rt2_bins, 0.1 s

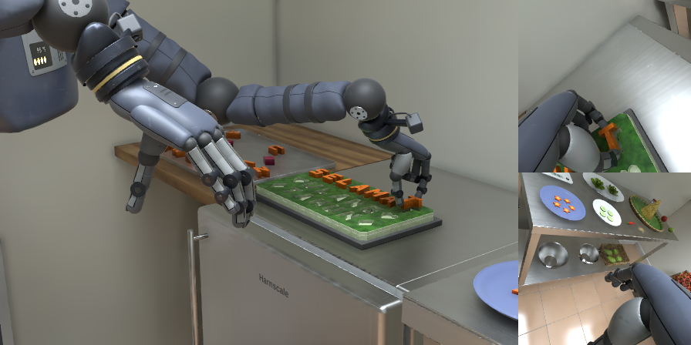R 473 -386 252, 0 0 -100, 100 0 0, 96, tips 15 -12 123, 21 106 124, 4 106 125, -13 107 122, -28 104 102. L 692 252 53, 0 0 -100, -69 -72 0, 18, tips 15 -24 124, 15 -70 125, 6 -45 63, -10 -43 56, -22 -41 51. Base. Camera 696 -1068 510, -20 93 -30, 98 21 -2

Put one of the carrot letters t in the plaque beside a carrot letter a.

0 128 128 128 128 128 128 0 128 128 128 128 128 128 128 128 128 128 128 128 128 128 128 128 128 126 128 128 128 246 128 128 128 128 128 128 128 128 128 128 128 128 128 128 128 128 128 128
